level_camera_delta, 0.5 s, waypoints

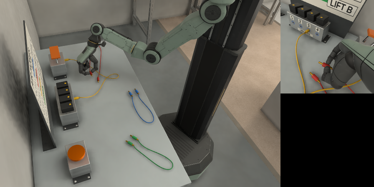R -245 968 1028, 24 94 -25, -89 11 -45, 0, tips 22 41 128, 25 67 130, 8 54 76, -14 51 68. Base. Camera 1013, 4 74 67, 100 -5 0

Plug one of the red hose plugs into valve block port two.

R503497491500511500499t501504499i501495498m500500500r500501500
